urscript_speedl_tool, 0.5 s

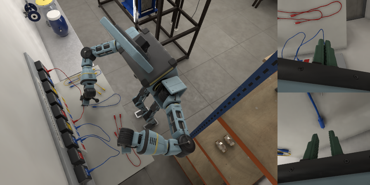R -483 1289 588, -51 86 -3, 6 1 -100, 24. L -81 988 182, -7 100 0, 10 1 -100, 3. Base. Camera 2128, -1 88 47, 100 1 0

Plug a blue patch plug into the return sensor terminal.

speedl(in_tool([0.006, 0.000, 0.015, 0.00, 0.00, 0.00]), a=5) # right
rq_move(199) # right
speedl(in_tool([0.000, 0.000, 0.000, 0.00, 0.00, 0.00]), a=5) # left
rq_move(240) # left
set_base([0.000, 0.000, 0.000])
